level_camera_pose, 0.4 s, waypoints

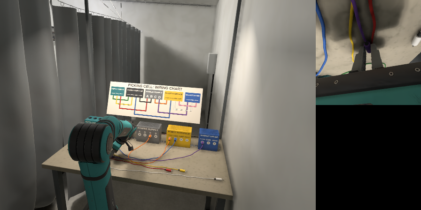R -270 701 1114, -49 87 9, -19 0 -98, 13. Base. Camera 721, 1 31 95, 100 -3 0
R433675529451587509481500402013 B500500500

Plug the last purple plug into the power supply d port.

R434669529452587513473499404000
